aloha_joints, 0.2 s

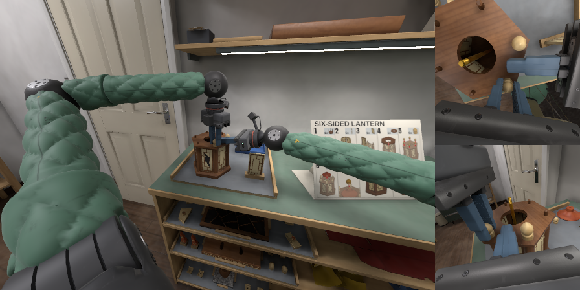R joints 92 5 -86 102 -55 20 -34, 529 446 176, -30 92 -23, 95 31 0, 0. L joints 5 108 14 130 116 -92 44, 488 448 182, 0 0 -100, 2 -100 0, 19. Torso joints 458. Base. Camera 122 70 420, 64 64 -43, 71 -71 0
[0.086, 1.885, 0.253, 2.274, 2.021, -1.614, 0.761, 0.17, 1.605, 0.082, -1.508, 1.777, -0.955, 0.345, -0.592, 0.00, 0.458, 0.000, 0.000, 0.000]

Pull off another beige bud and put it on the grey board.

[0.084, 1.888, 0.254, 2.274, 2.023, -1.613, 0.761, 0.00, 1.616, 0.080, -1.524, 1.774, -0.958, 0.354, -0.584, 0.00, 0.457, 0.000, 0.000, 0.000]
